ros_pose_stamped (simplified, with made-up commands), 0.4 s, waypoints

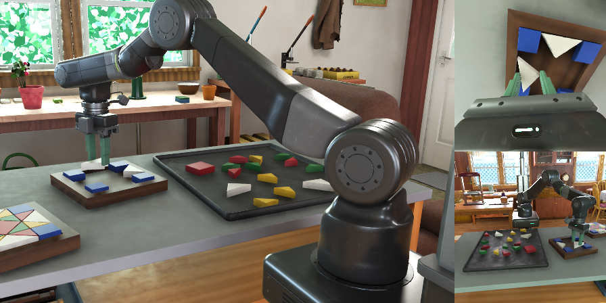R 742 262 928, 0 0 -100, -89 -46 1, 40. Base. Camera -445 547 1278, 84 -47 -26, -48 -87 2
pose: {position: {x: 0.7420, y: 0.2623, z: 0.9277}, orientation: {x: 0.854, y: -0.520, z: -0.001, w: 0.002}}
gripper: {position: 0.0400}
base: {forward: 0.0000, left: 0.0000, turn_left: 0.000}

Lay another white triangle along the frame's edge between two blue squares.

pose: {position: {x: 0.7470, y: 0.2628, z: 0.9123}, orientation: {x: 0.830, y: -0.558, z: 0.000, w: 0.000}}
gripper: {position: 0.0351}
